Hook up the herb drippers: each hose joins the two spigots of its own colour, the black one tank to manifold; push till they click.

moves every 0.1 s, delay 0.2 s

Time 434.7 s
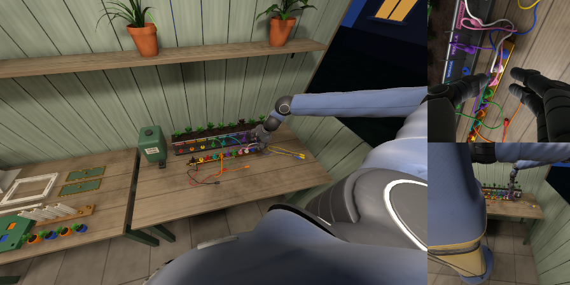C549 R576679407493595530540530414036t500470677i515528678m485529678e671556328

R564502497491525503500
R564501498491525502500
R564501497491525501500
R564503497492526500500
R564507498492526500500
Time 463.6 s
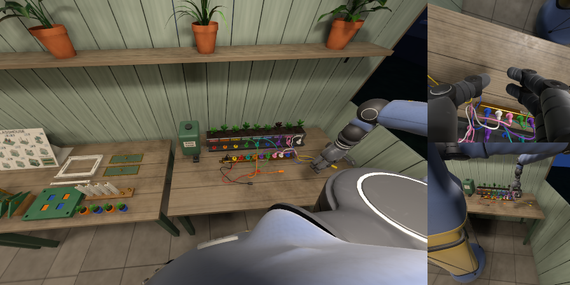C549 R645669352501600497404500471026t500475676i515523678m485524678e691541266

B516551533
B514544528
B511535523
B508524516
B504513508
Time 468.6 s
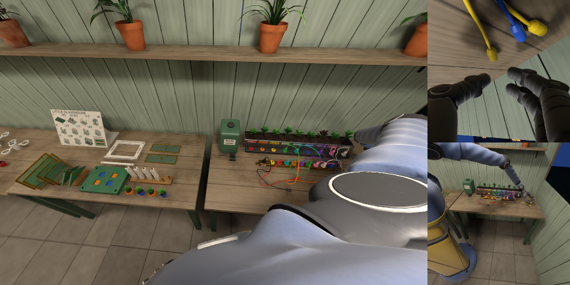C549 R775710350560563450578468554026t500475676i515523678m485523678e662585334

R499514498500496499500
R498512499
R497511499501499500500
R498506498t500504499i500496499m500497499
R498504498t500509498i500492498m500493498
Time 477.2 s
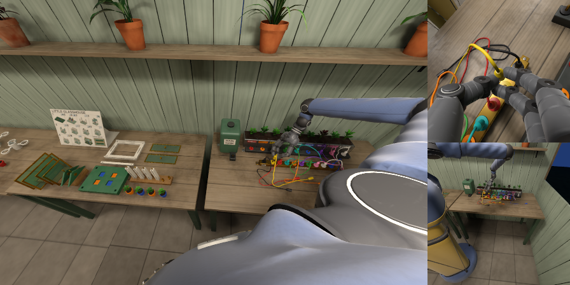C549 R606697392454580461455517588000t500489675i515516679m485499673e666566333

R501508498
Rt500518492i500473487m500496498
R499499499501500499500t500512495i500477490m500499500
Rt500508497i500480492m500503501
Rm500502501
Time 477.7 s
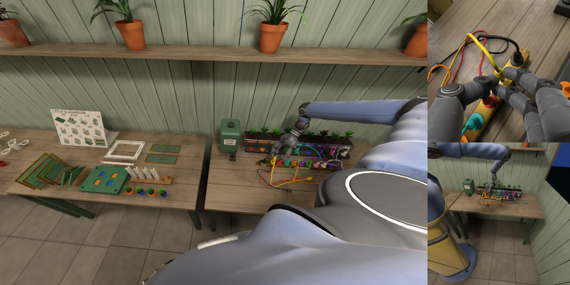C549 R607701393454580461455517588000t500489676i515515679m485499673e665568336

hold
hold
hold
hold
hold
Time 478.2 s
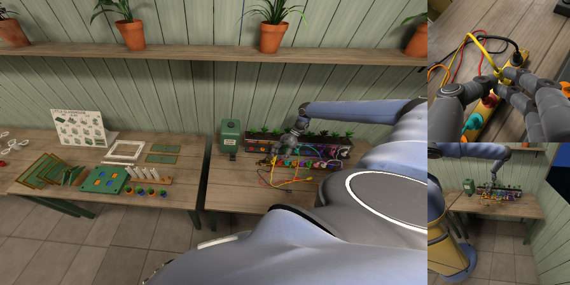C549 R607701393454580462455516588000t500488676i515515679m485501674e665568335

hold
hold
hold
hold
hold
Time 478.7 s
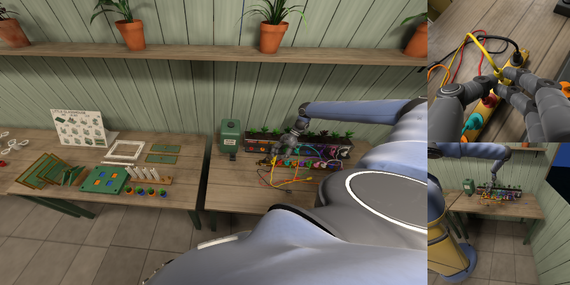C549 R607701393454580462455516588000t500488676i515515679m485501674e665568335

hold
hold
R501503499499502499500
R503507500498504498500t500513494i500479490m500498499
R502507500499503498500t500514494i500478490
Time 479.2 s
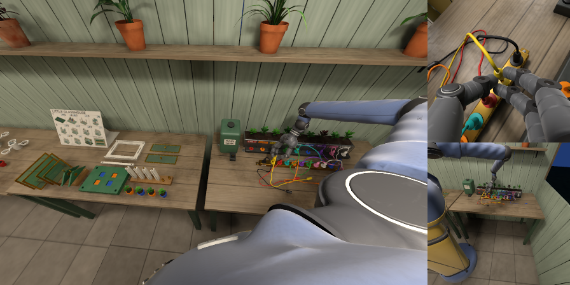C549 R607702393454580462456517588000t500488676i515515679m485501674e664568336

R500505499m500497499
R499503498
R499503498t500516492i500481493
R499505498t500520489i500478491m500495497
R499507498t500524488i500475490m500492496
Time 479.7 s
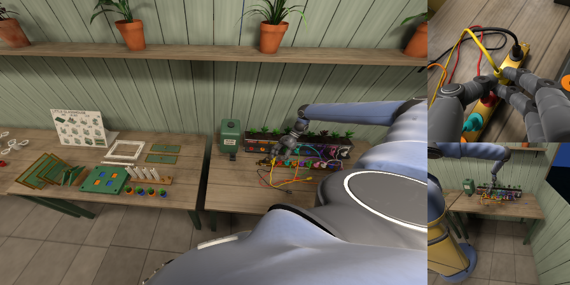C549 R608706393454580462459519589000t500488676i515515679m485500674e664570337

R499508498t500526485i500472487m500490494
R499510498t500529483i500469485m500488493
R499512498t500532480i500466483m500485491
R498514497t500532479i500465482m500485491
R498513497t500532480i500465483
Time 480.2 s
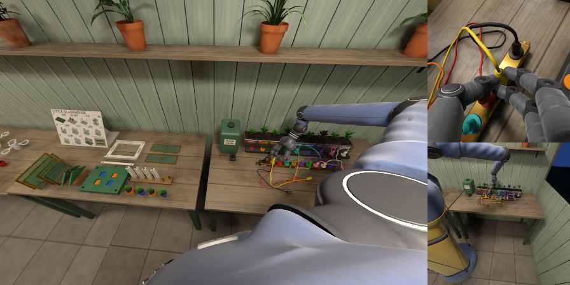C549 R608709394454580462459519589000t500491674i515516679m485499672e663571339

R499510497
hold
hold
hold
hold
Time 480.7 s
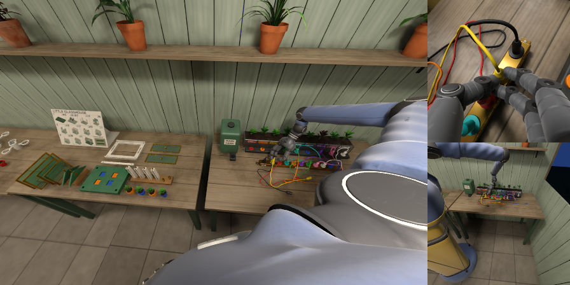C549 R608709395454580462459519589000t500491674i515516679m485498672e662572340

hold
R498510497
hold
hold
hold
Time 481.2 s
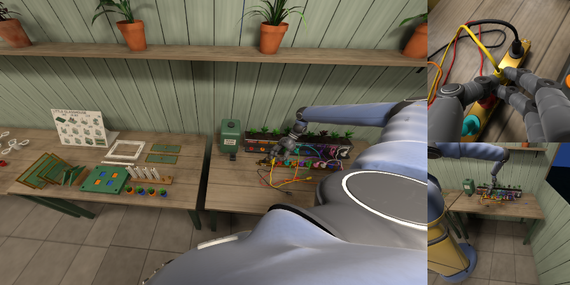C549 R608709395454580462459519589000t500491674i515516679m485498672e662572340

hold
hold
hold
hold
hold
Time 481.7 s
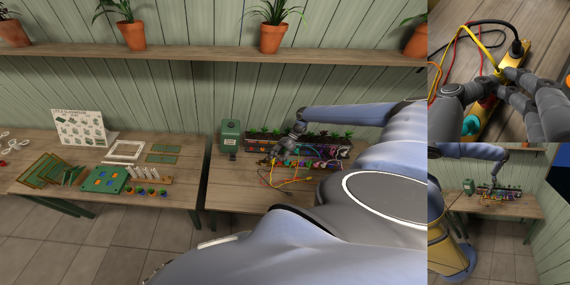C549 R608709395454580462459519589000t500491674i515516679m485498672e662572340

hold
hold
hold
hold
R499506498i500466483
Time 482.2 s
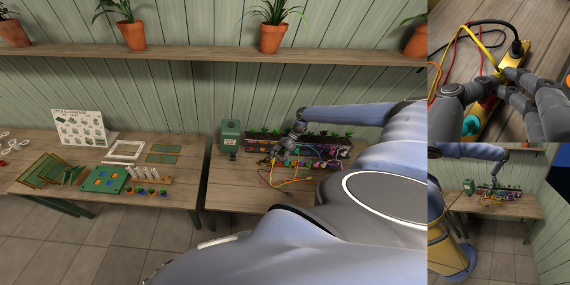C549 R608709395454580462459519589000t500491674i515516679m485498672e662572340

R500502499t500523487i500474488m500493496
R500501499t500503497i500491495m500510502
R500500498t500487502i500505499m500523506
R500499498t500485503i500508499m500524506
Rt500484503i500509499
Rt500487502i500506500
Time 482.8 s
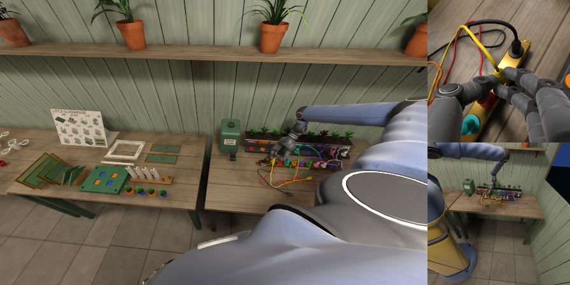C549 R608709394455580462459519589007t500485674i515517678m485511676e663571338

R500498497i500502500
R503492499501500500500t500492501
R506486502502500499500t500494501
R509477505505500495500t500496501
R510469505509500489500t500499501
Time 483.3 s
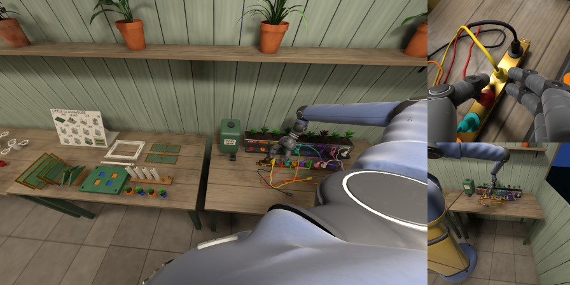C549 R609707394455581462459519589030t500472677i515524678m485523678e664570337

R509461503513500485500t500501501
R505457499515500482500t500503500
R503457496515501481500t500505499
R504462493514502482500
R512471491512503485500t500503499
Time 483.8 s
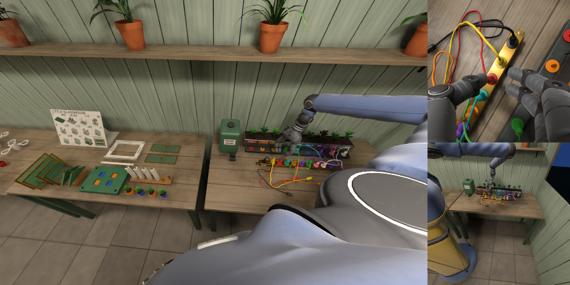C549 R614689397478596482463509593030t500471678i515524678m485523678e675558321

R521480489509503487500
R530486488505505492500
R537491487502507497500
R546495486501509499500e512492470
R556498484500510499500e512493467
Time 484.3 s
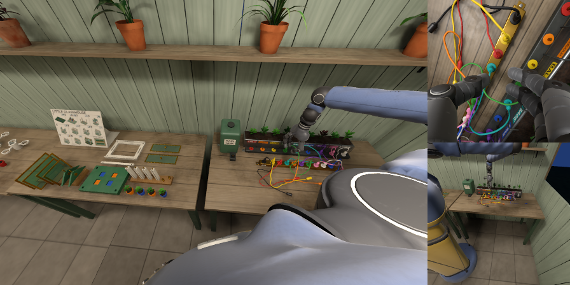C549 R626676393500600500472500596027t500475676i515524678m485523678e682551306

R561499483500511500500e510492468
R563500482500512500500e509490469
R564500482500512500500e507492472
R563500482500512499500
R563500483501512499500
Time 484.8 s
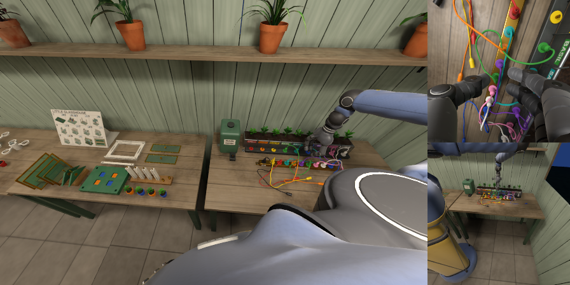C549 R658677385500600500492500600026t500475676i515524678m485523678e687546288

R563499483501512499500
R564499483500512499500
R564500482500511499500e502501490
R563500483501511499500e501503495
R563500483501512499500e500501500
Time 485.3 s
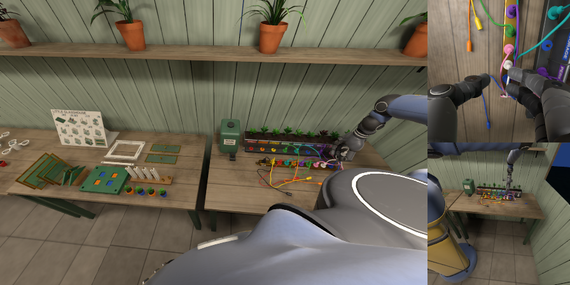C549 R694678376500600499515501599026t500475676i515524678m485523678e689543278

R562500482500512499500e499502506
R561499483500511499500e499505509
R556499485500509499500
R551499487501507499500
R542499489
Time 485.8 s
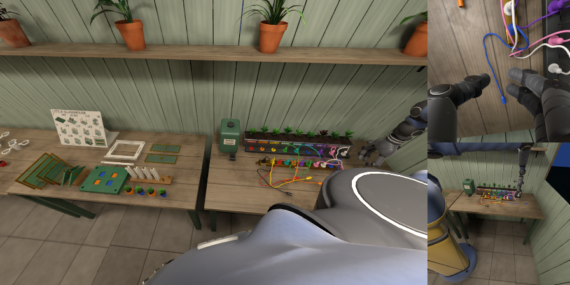C549 R729678368499600500536500593026t500475676i515524678m485523678e689543278

R532499490500501499500
R521499494
R513498496
R506498497
hold
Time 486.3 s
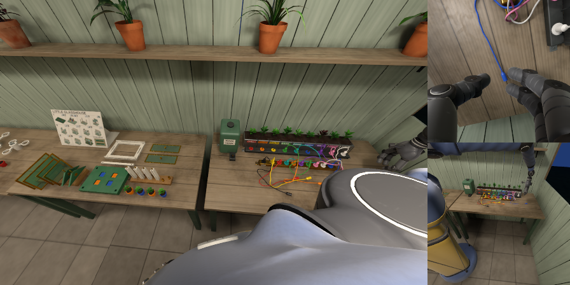C549 R749679363499600500541500591026t500475676i515524678m485523678e688544282

hold
hold
hold
R498500500
hold
